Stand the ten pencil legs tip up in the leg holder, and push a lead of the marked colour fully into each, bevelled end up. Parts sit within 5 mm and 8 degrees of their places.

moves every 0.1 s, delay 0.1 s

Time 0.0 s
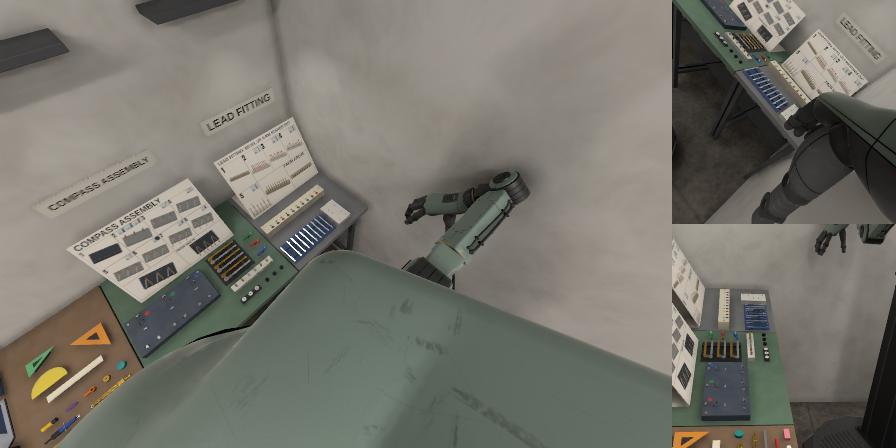C558 R575671358500600500409500540115t519487648i527625649m505626650r484626645e543625292 E434558

hold
Rm500498500
Ri497500500m500477498r500488501
Ri495500500m501448482r500451492
Ri493500499m502437455r502431465
Rm502456451r503443438
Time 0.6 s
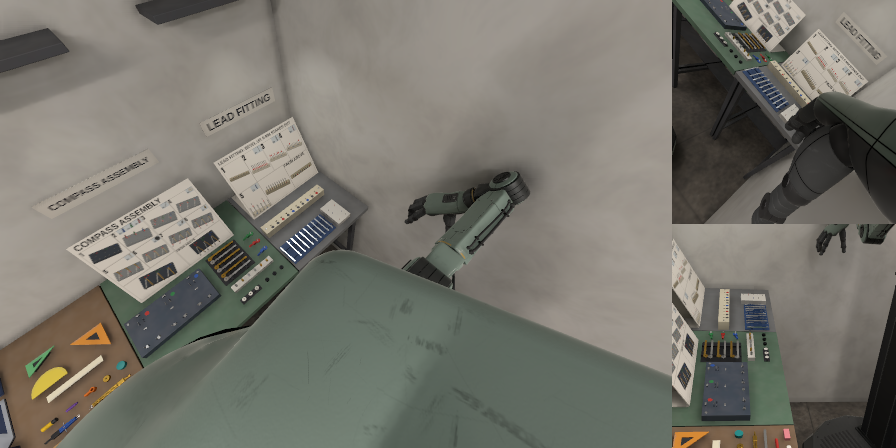C558 R575671358500600500409500540104t519487648i524625649m505596645r484604646e543625292 E434558

Rm502483467r504475447
hold
Rm500499493r500500492
Ri500501500m500499494
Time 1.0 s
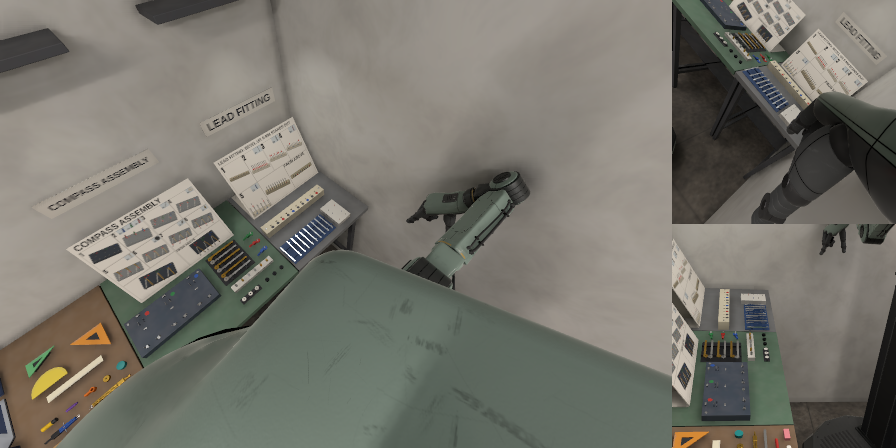C558 R575671358500600500409500540081t520487647i520621650m508553595r487548582e543625292 E434558

R496502501499501500500t500503501i500497500
R490505503498503499500t500507501i500493500
R480510507496507497500t500510501i500491500
R468516511493512495500t500510500i500491500
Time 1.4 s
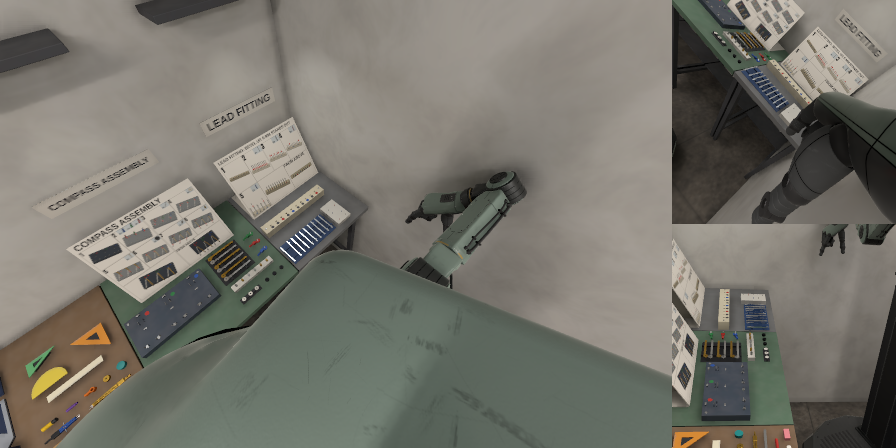C558 R573672358500600498409501542075t520490648i520616650m508552590r487548580e541627292 E434558

R459521514491514495500t500510500i500491500
R456522515490515495500t500510500i500490500
R456522514491516494500t500511500i500490500
R456522513492516494500t500511500i500489500
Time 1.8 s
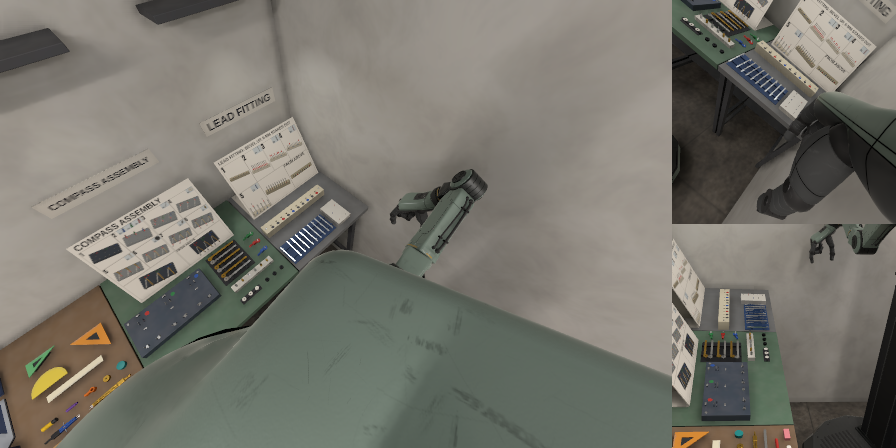C558 R557681363506599484420514559055t520504649i520604650m508552590r487548580e529635292 E434558

R454521511494517494500t500511500i500489500
R454520510496517494500t500510500i500489500
R453518508497517494500t500510500i500490500
R452517507498518494500t500510500i501490500
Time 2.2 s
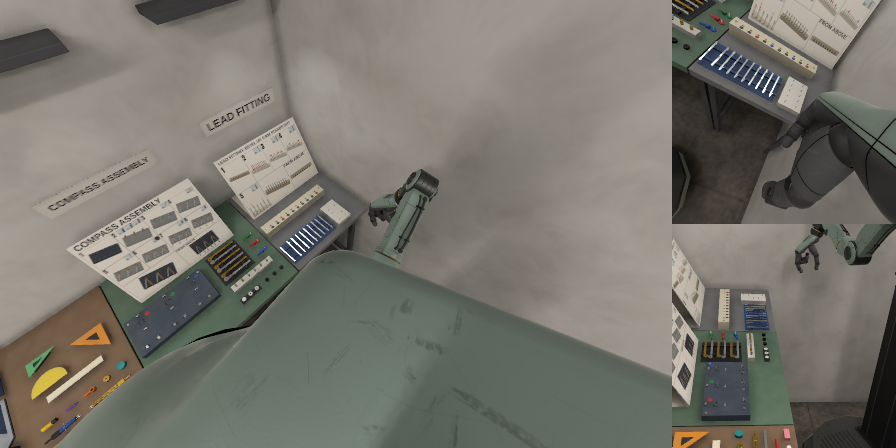C558 R537690368510595472440528575034t520518649i520590650m508552589r487548580e514643290 E434558

R452516505500518495500t500510500i501489500
R452515503501518495500t500510500i501489500
R452513501503519495500t500510500i500495500
R451510500505519496500t500511500i500495500
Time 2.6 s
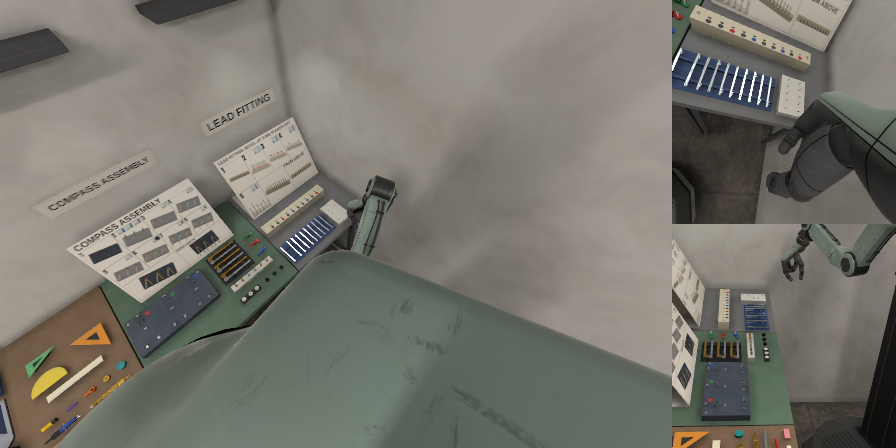C558 R516697370510594467466534588015t520530649i521576650m508552589r487548580e500650284 E434558

R450508498507519497500t500504499i501494499
R450505496509519498500t501515495i503480494m500500497r500501497
R451502493511518500500t500502500i500499500m500501500r500501500
R451498491513517502500t500502500i500499500
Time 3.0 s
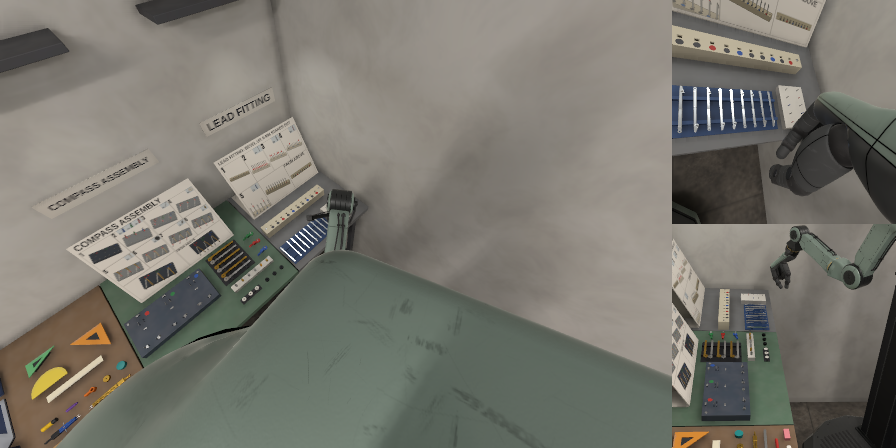C558 R494701370506596474495526596000t520542647i522565648m508552589r487548579e489656272 E434558

R452494489514517504500t501514495i502488495m500500498r500500498
R453490487515516505500t499499501i499505501m500500501r500499501
R455488486516515507500t499495502
R458487486516513508500r500500502
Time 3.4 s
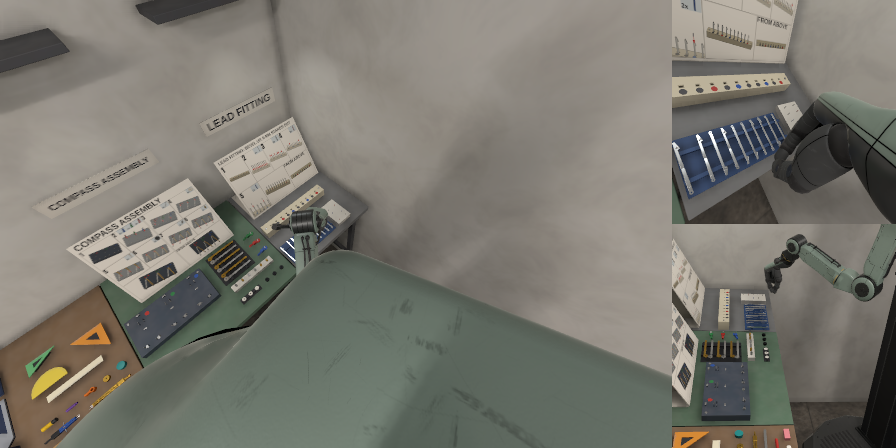C558 R472698366498600495520505598000t520547647i523563648m508552588r487549578e483660256 E434558

R467489488513510506500
R478493492509507504500
R488497497505503503500
R496499499501501502500
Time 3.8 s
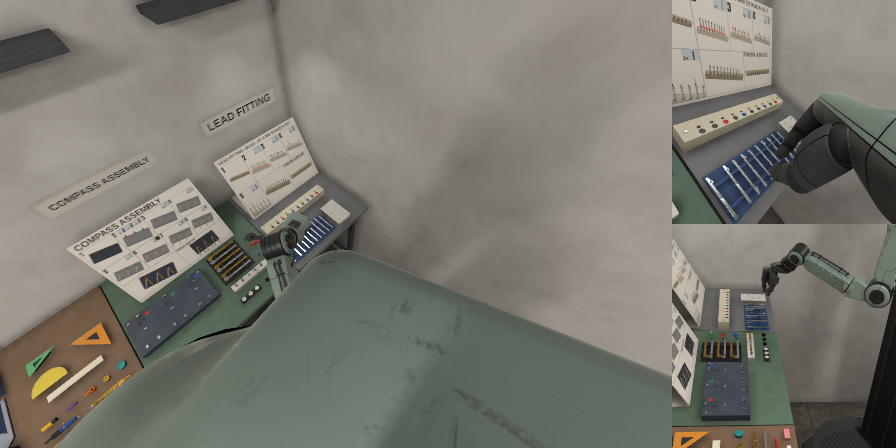C558 R457693362490598516535488593001t519542649i521571650m508553590r487548580e484662244 E434558

R500500500
hold
hold
R499500500
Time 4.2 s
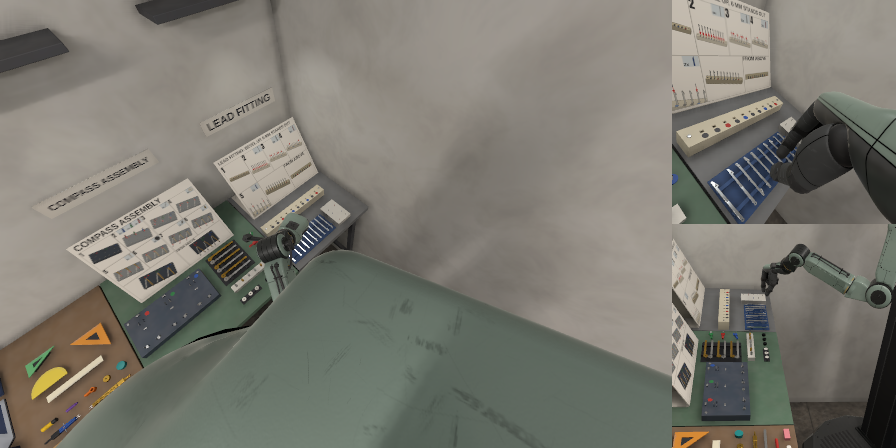C558 R456693362489598517537488592001t519542649i521571650m508553590r487548580e484662243 E434558

B500500499
B500500498
R499500500 B500500497
R498500499500499500500 B500500496
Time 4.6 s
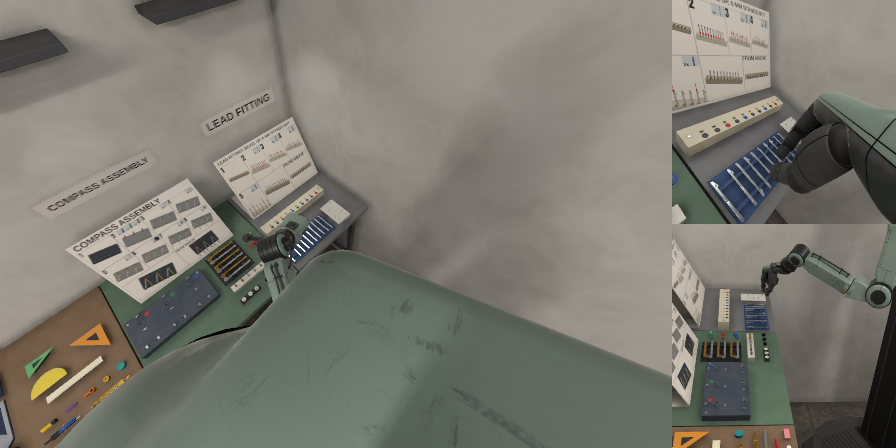C558 R456693362489598517536488592001t519542649i521571650m508553590r487548580e484662243 E434558

R498500499 B500500496
R497500498 B500500495
R496500498500499500500 B500500494
R496500499 B500500493
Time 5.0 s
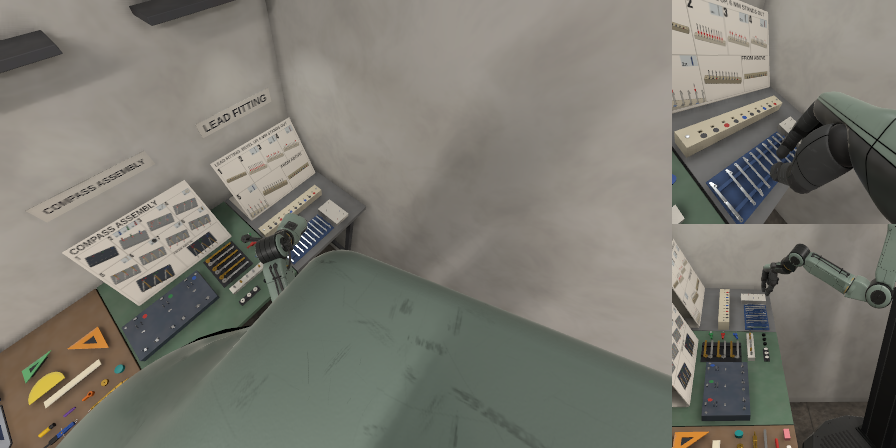C558 R455693361489598517536488593001t519542649i521571650m508553590r487548580e484662243 E434558

R495500498500499500500 B500500492
R494500497500498500500 B500500491
R493500497 B500500491
R492500497500498500500 B500500490
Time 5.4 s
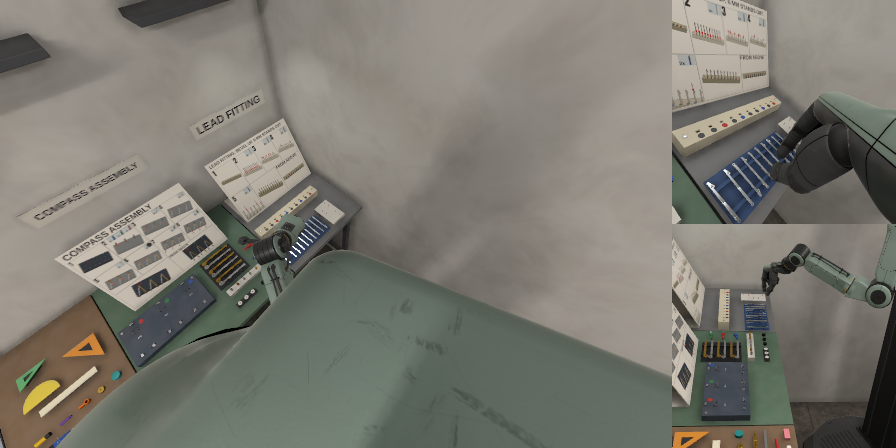C558 R452693360488598517533488593001t519542649i521571650m508553590r487548580e484662243 E434558

R491500497 B500500489
R491500497500498500500 B500500489
R490500496500498500500 B500500488
R490500495500498500500 B500500487
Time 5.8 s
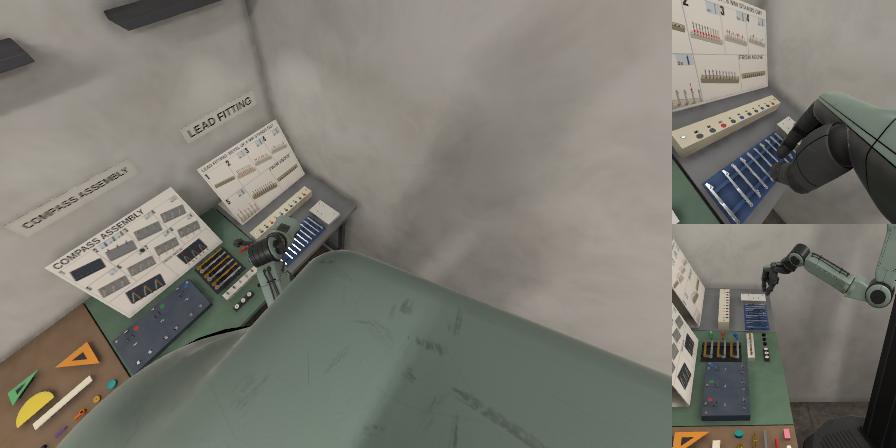C558 R448693359488598517531488594001t519542649i521571650m508553590r487548580e484662243 E434558

R490499495500497500500 B500500486
R489499495500497501500 B500500486
R488500494500497501500 B500500485
R488500494500497500500 B500500484
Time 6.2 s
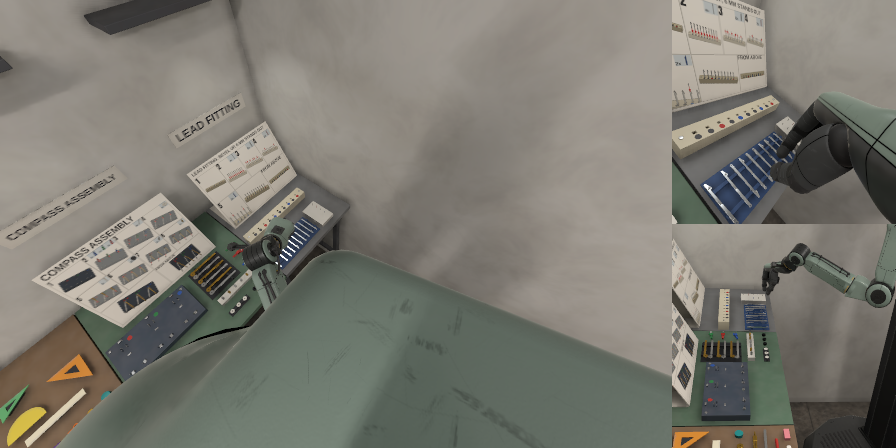C558 R444693357487598516527487595001t519542649i521571650m508553590r487548580e484662242 E434558

R487500494500497500500 B500500483
R486500493500497500500 B500500483
R486500492499497500500 B500500483
R486500492499496500500 B500500482
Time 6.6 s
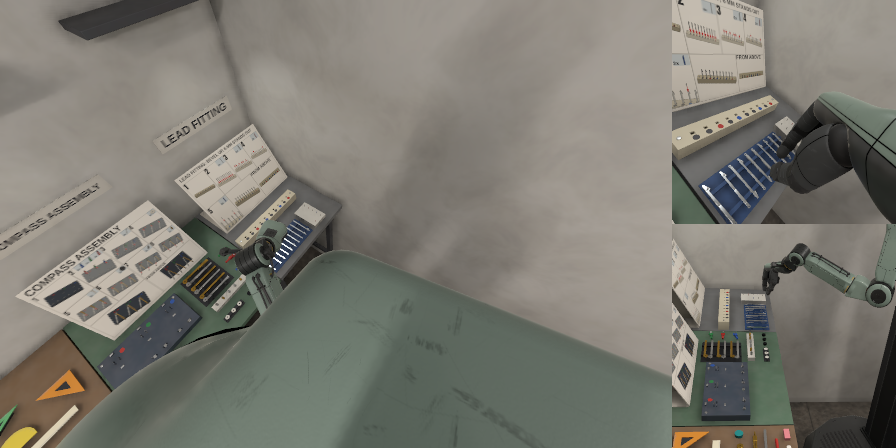C558 R438693354487598516523487597001t519542649i521571650m508553590r487548580e484662241 E434558

R485500491500496500500 B500500481
R485500491500496501500 B500500480
R484500491500496501500 B500500480
R484500490500496500500 B500500480
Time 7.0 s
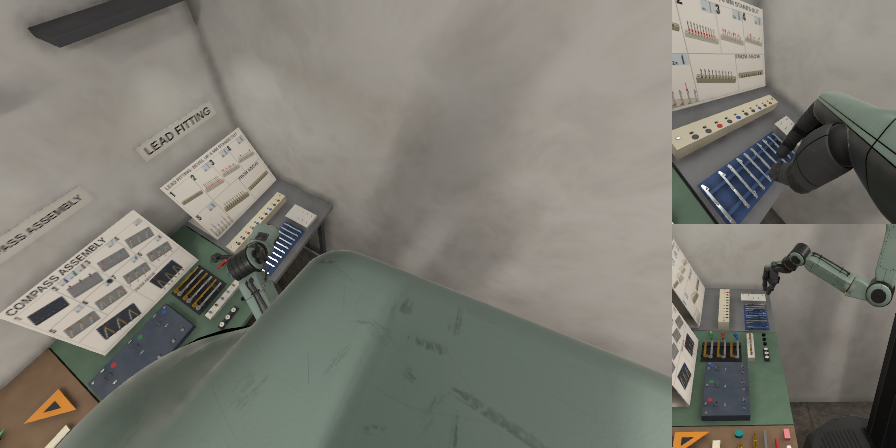C558 R431693350486598515517488598001t519542649i521571650m508553590r487548580e484662241 E434558

R483500489500496500500 B500500479
R484500489500496500500 B500500478
R484500489500496500500 B500500478
R483500488499496500500 B500500478
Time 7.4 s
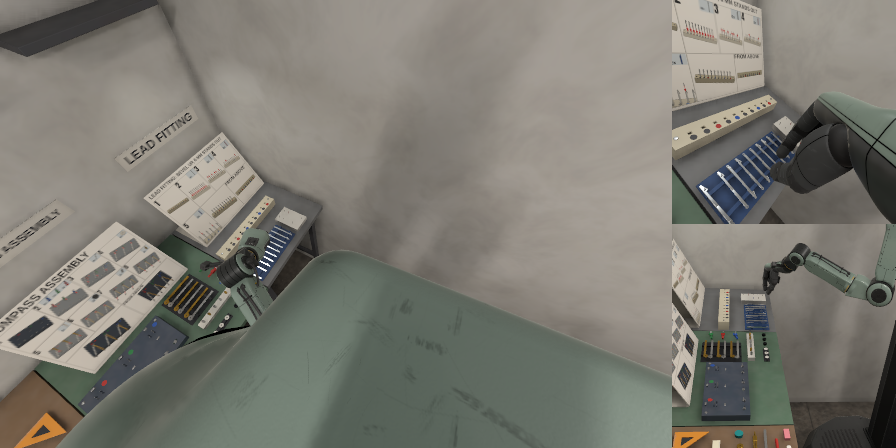C558 R424693345485598514511487599001t519542649i521571650m508553590r487548580e484662240 E434558

R483500487499495501500 B500500478
R482500487500495501500 B500500477
R483500486500495500500 B500500477
R483500486500495500500 B500500476
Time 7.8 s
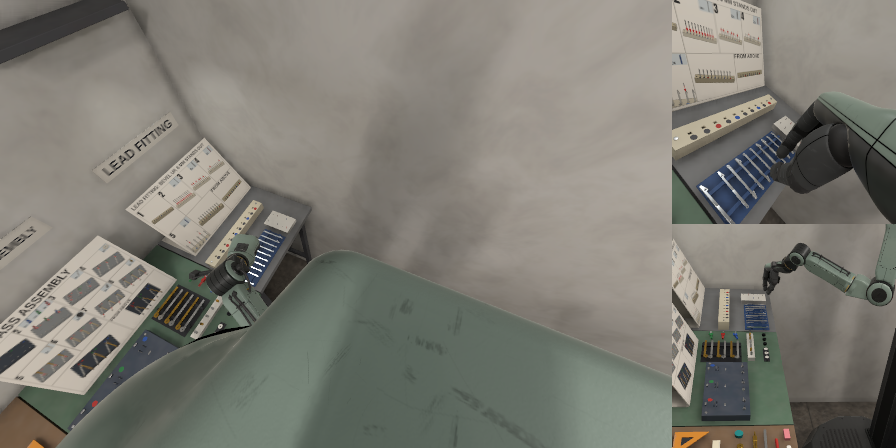C558 R416693339484598513504487599001t519542649i521571650m508553590r487548580e485662239 E434558

R483500486500495500500 B500500476
R483500485499495500500 B500500476
R483500484499495501500 B500500476
R482500484500495501500 B500500476
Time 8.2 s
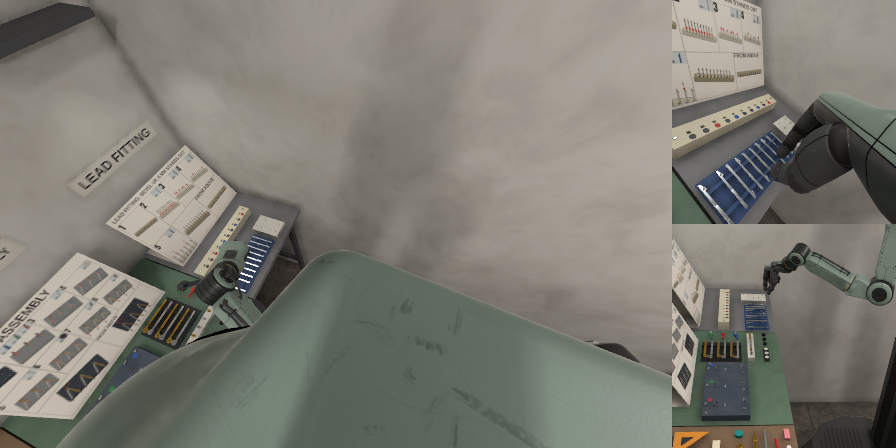C558 R408693332483598512497488599001t519542649i521571650m508553590r487548580e485662239 E434558

R483500483500495500500 B500500475
R484500483500495500500 B500500475
R484500483499495500500 B500500475
R484500482499495500500 B500500475
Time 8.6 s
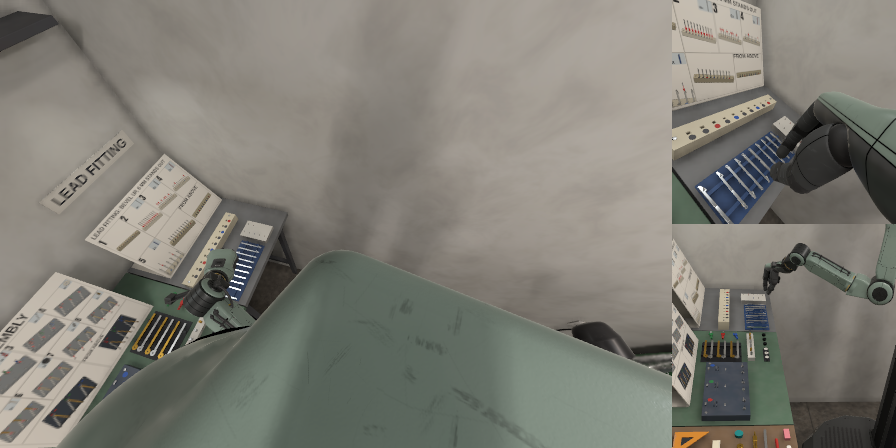C558 R401693325482598511489487599001t519542649i521571650m508553590r487548580e485662239 E434558

R484500482500495501500 B500500475
R485500481500495501500 B500500475
R485500481499495500500 B500500475
R485500480499495500500 B500500475
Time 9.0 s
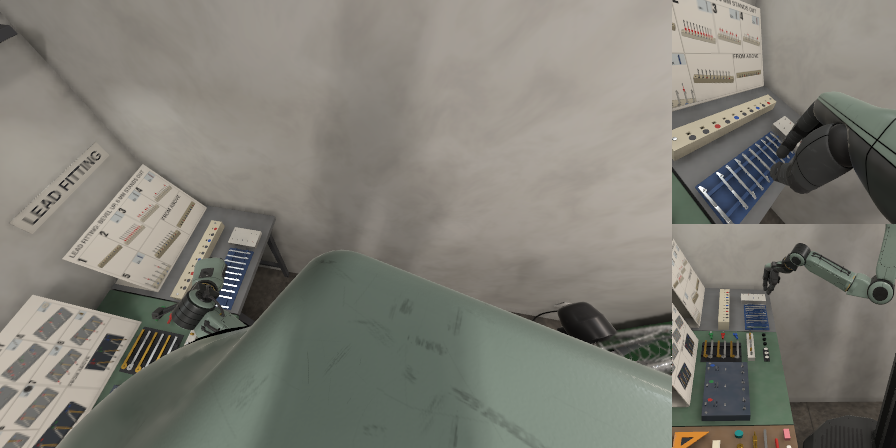C558 R394693317481598509482487598001t519542649i521571650m508553590r487548580e485662238 E434558

R485500480500494500500 B500500475
R486500480500494500500 B500500475
R487500480499495500500 B500500475
R487500480499495500500 B500500476
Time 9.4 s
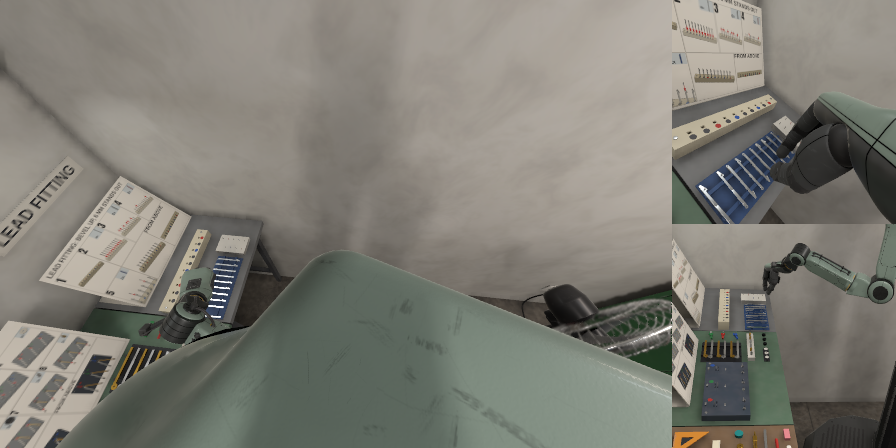C558 R388693308481598508474487596001t519542649i521571650m508553590r487548580e485662238 E434558

R487499480500495501500 B500500476
R487500480500495501500 B500500476
R488500480499495500500 B500500476
R489500479499495500500 B500500476
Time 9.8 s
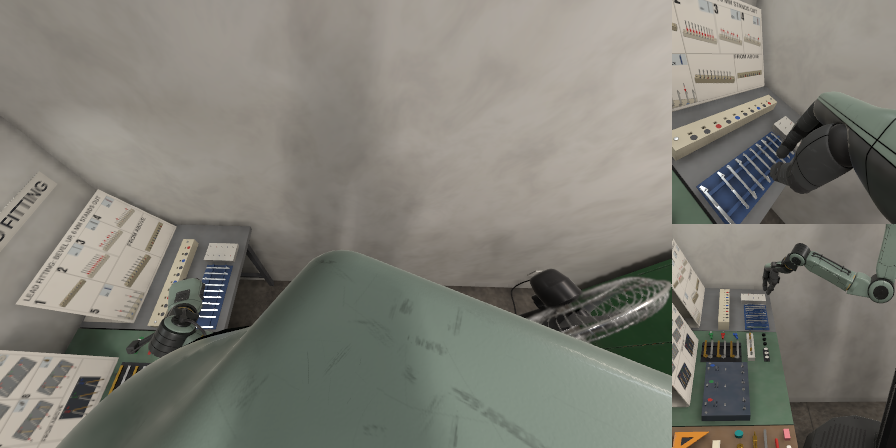C558 R382693299480598506467487594001t519542649i521571650m508553590r487548580e486662238 E434558

R490500479500495500500 B500500476
R490500480500495500500 B500500477
R490500480499495500500 B500500477
R490500479499495500500 B500500478
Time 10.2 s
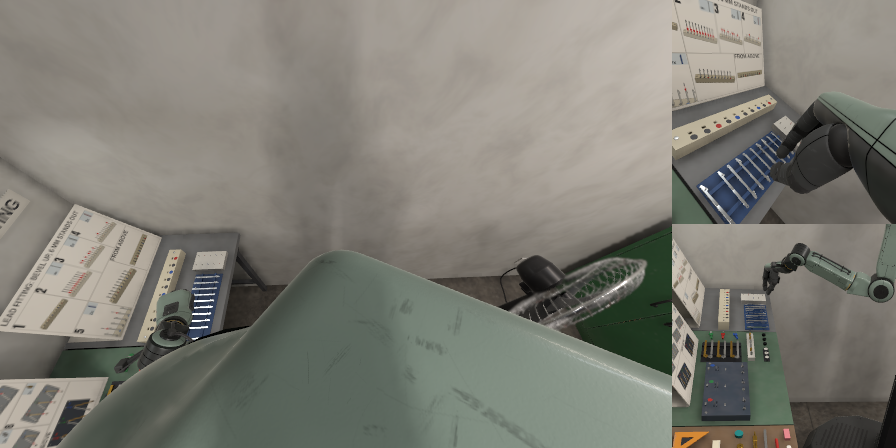C558 R377693289480598505460487591001t519542649i521571650m508553590r487548580e485662238 E434558

R491500479500495500500 B500500478
R492500480500495500500 B500500479
R493500480499495500500 B500500479
R493500480499496500500 B500500479
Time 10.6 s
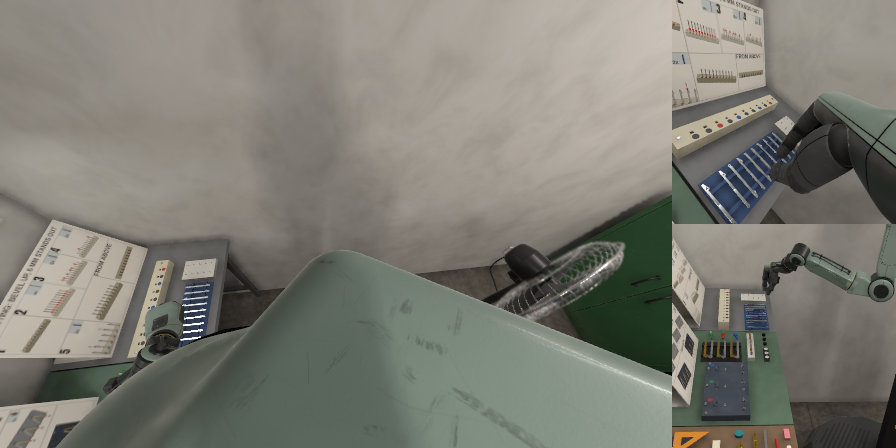C558 R373693280480598503454488588001t519542649i521571650m508553590r487548580e485662238 E434558

R493500481500496501500 B500500480
R493500481500496501500 B500500480
R494500481499496500500 B500500481
R495500482499495500500 B500500481
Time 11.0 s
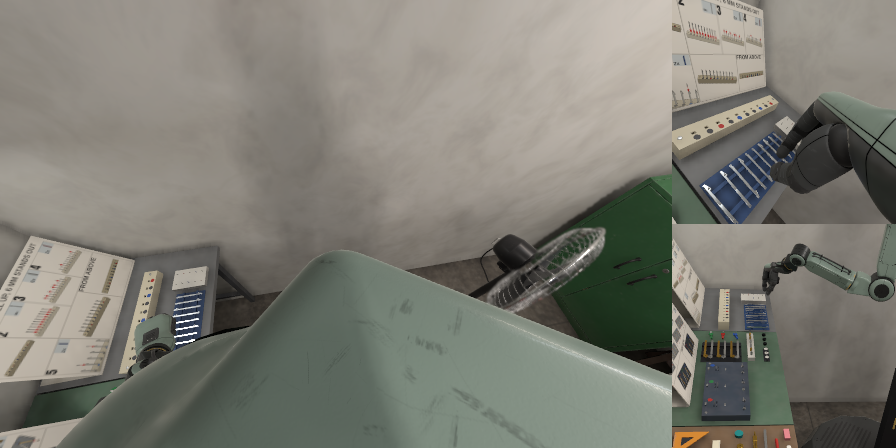C558 R370693271479598502449487585001t519542649i521571650m508553590r487548580e485662238 E434558

R495500482500495500500 B500500482
R495500482500496500500 B500500483
R495500483500497500500 B500500484
R496500484500497500500 B500500484
